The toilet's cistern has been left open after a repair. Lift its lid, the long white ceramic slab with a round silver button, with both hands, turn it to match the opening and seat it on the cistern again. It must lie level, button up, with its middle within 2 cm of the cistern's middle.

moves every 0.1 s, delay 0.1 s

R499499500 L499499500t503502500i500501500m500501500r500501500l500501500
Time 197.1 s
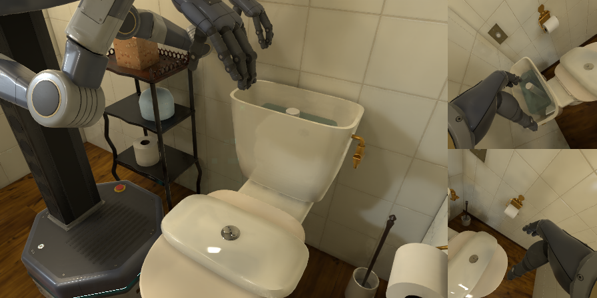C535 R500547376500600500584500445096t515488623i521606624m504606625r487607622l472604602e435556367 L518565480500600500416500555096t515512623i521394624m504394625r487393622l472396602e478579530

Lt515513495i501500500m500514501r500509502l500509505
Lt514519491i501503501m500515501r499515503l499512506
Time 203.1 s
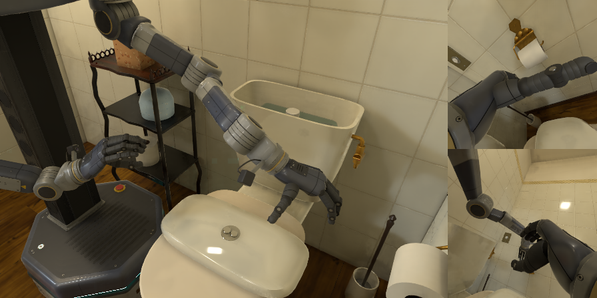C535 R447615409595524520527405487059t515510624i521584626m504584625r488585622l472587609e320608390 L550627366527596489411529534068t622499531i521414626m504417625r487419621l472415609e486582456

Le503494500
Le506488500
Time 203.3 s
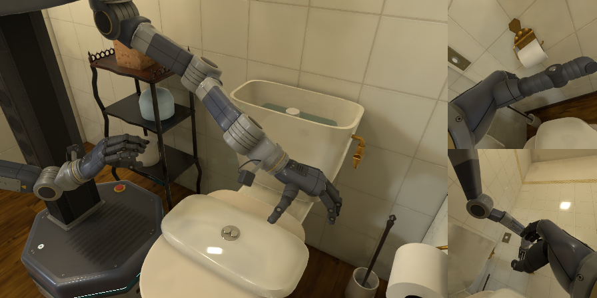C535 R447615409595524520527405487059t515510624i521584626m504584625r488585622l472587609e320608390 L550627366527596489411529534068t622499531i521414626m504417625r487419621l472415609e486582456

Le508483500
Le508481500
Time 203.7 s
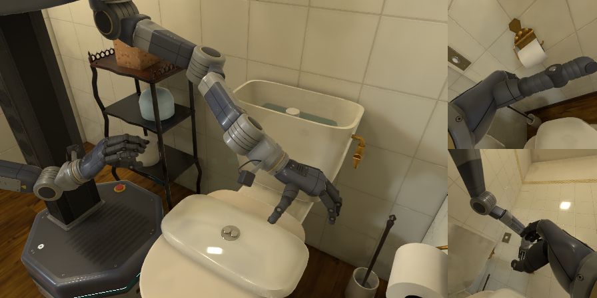C535 R447615409595524520527405487059t515510624i521584626m504584625r488585622l472587609e320608390 L550627366527596489411529534068t622499531i521414626m504417625r487419621l472415609e490573457

Le505479496
Le503480496
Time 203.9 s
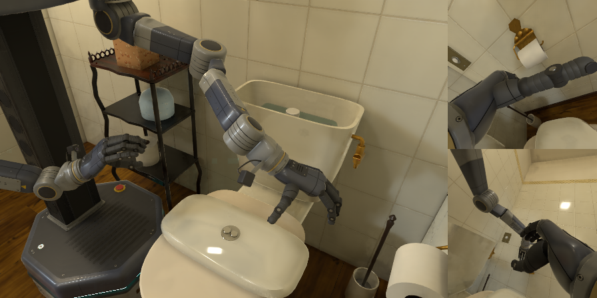C535 R447615409595524520527405487059t515510624i521584626m504584625r488585622l472587609e320608390 L550627367527596489411529534068t622499531i521414626m504417625r487419621l472415609e491568456

Le502479494
Le501479491
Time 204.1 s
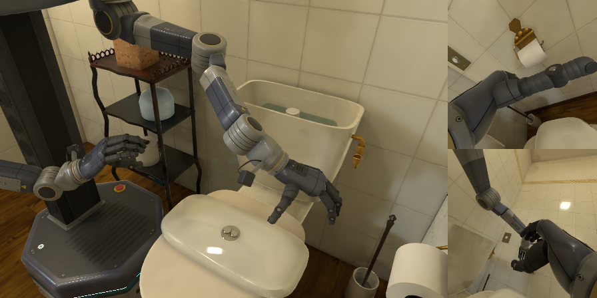C535 R447615409595524520527405487059t515510624i521584626m504584625r488585622l472587609e320608390 L550627366527596489411529534068t622499531i521414626m504417625r487419621l472415609e491563455

Le499479492
Le498481491
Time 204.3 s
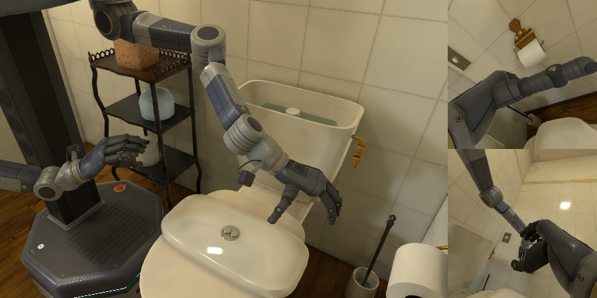C535 R447615409595524520527405487059t515510624i521584626m504584625r488585622l472587609e320608390 L550627366527596489411529534068t622499531i521414626m504417625r487419621l472415609e491561454

Le497483489
Le496485491
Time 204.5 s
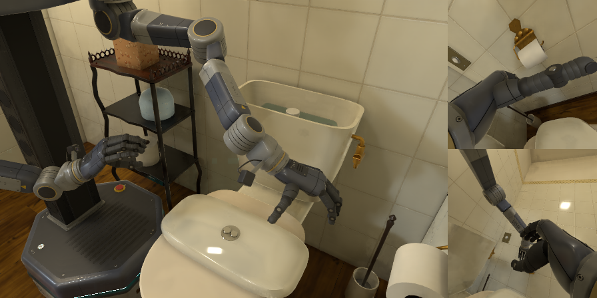C535 R447615409595524520527405487059t515510624i521584626m504584625r488585622l472587609e320608390 L550627366527596489411529534068t622499531i521414626m504417625r487419621l472415609e491556452

hold
hold
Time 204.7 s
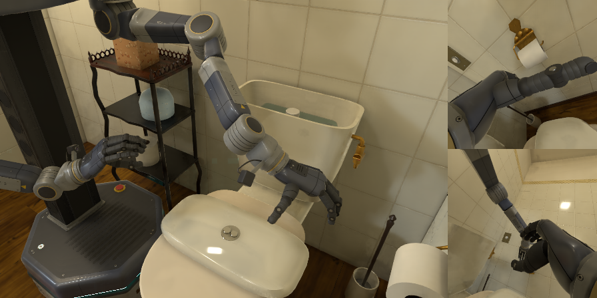C535 R447615409595524520527405487059t515510624i521584626m504584625r488585622l472587609e320608390 L550627366527596489411529534068t622499531i521414626m504417625r487419621l472415609e490553450

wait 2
R499500501
R499504501e501506500 L499503501e499503498
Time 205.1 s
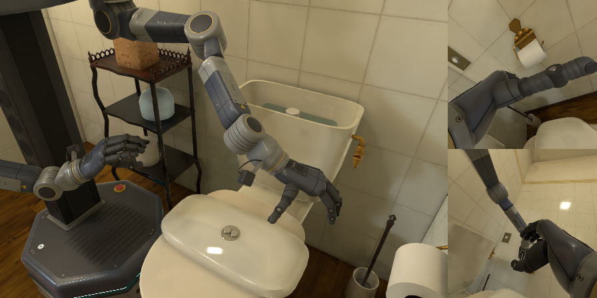C535 R447615409595524520527405487059t515510624i521584626m504584625r488585622l472587609e320608390 L550627366527596489411529534068t622499531i521414626m504417625r487419621l472415609e490553450

R500510501e501512500 L499509501e499509498
R500515500e501517500 L499515500e499517499
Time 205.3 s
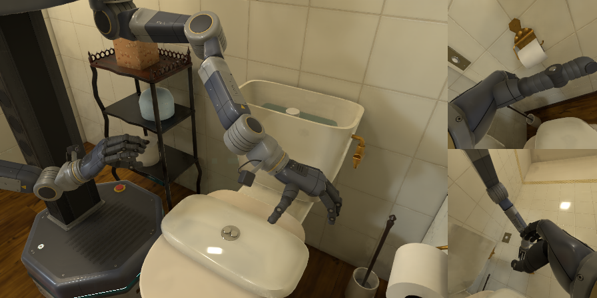C535 R447616409595524520527404487059t515510624i521584626m504584625r488585622l472587609e320608391 L550627367527596489411529534068t622499531i521414626m504417625r487419621l472415609e490553450

R500520500e501520500 L500520500e499522499
R499525501e502522501 L500525501e499525498
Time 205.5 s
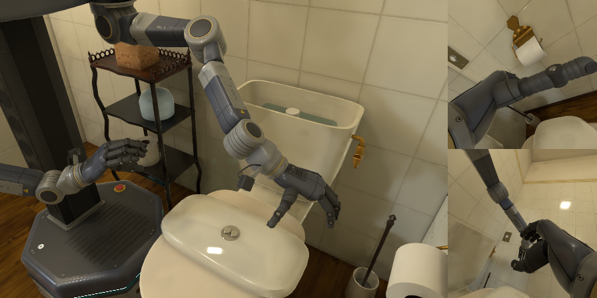C535 R447619409595524520527405487059t515510624i521584626m504584625r488585622l472587609e320612391 L550631366527596489411529534068t622499531i521414626m504417625r487419621l472415609e490556450

R499524501e502522501 L499524501e499524499
R500521501e501521500 L499520501e500522499
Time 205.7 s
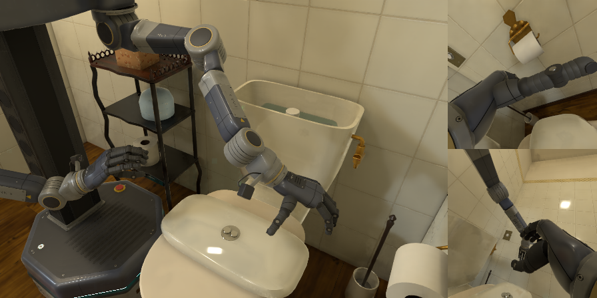C535 R447625409595524520527405487059t515510624i521584626m504584625r488585622l472587609e320617391 L550637366527596489411529534068t622499531i521414626m504417625r487419621l472415609e490562449

R500519501e501521500 L499518501e500521499
R499520500e501521500 L500519501e500521499
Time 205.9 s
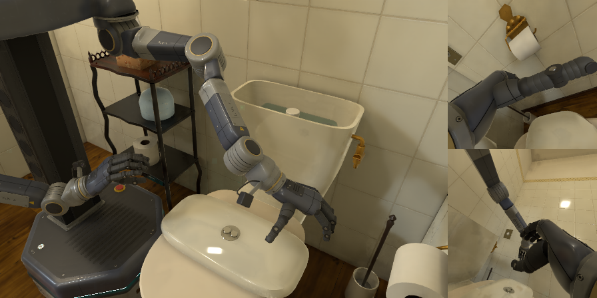C535 R447630409595524520527405487059t515510624i521584626m504584625r488585622l472587609e320621391 L550642366527596489411529535068t622499531i521414626m504417625r487419621l472415609e490566449

R499520500e500521500 L500520500e499522499
R500520501e501521500 L499519500e500522499
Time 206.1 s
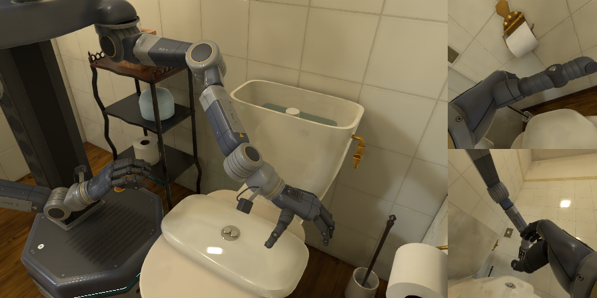C535 R447636409595524520527405487059t515510624i521584626m504584625r488585622l472587609e320628391 L550647367527596489411529534068t622499531i521414626m504417625r487419621l472415609e490573449

R500519501e501521500 L499519501e500521500
R499520500e501521500 L500520501e500522499
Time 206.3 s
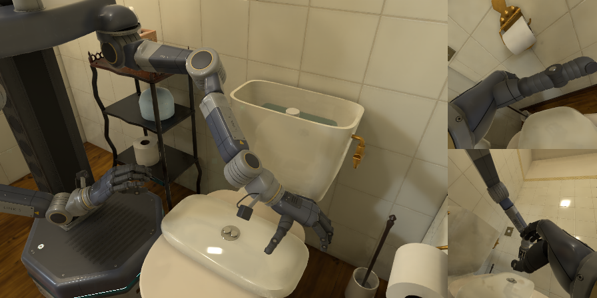C535 R447639409595524520527405487059t515510624i521584626m504584625r488585622l472587609e320631391 L550651366527596489411529534068t622499531i521414626m504417625r487419621l472415609e490576449

R499520500e500521500 L500519501e500522499
R500521501e501521500 L499520500e500522499
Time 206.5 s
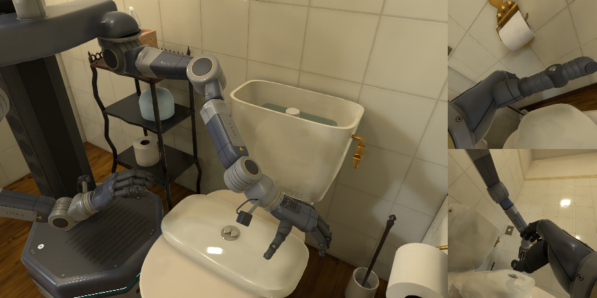C535 R447643409595524520527405487059t515510624i521584626m504584625r488585622l472587609e320635391 L550655367527596489411529534068t622499531i521414626m504417625r487419621l472415609e490580449

R500519501e501520500 L499519501e500521499
R499518501e500520500 L499518501e500520499
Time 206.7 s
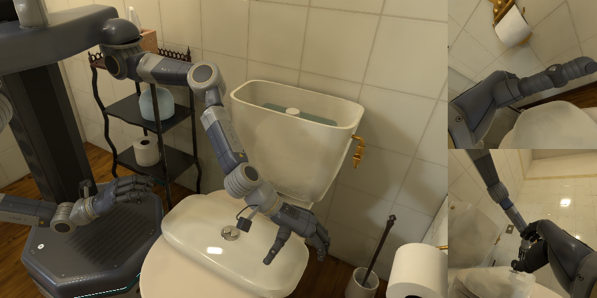C535 R447648409595524520527405487059t515510624i521584626m504584625r488585622l472587609e320640391 L550660366527596489411529534068t622499531i521414626m504417625r487419621l472415609e490585449

R499517500e500520499 L500516501e500519500
R500513500e499519499 L500513500e500517500
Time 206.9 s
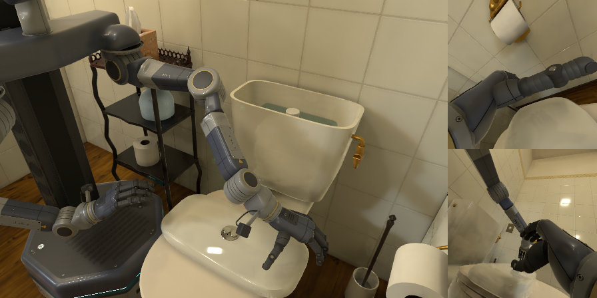C535 R447652409595524520527405487059t515510624i521584626m504584625r488585622l472587609e320644391 L550664367527596489411529534068t622499531i521414626m504417625r487419621l472415609e490589450

R500507500e500512500 L500507500e500510500
hold
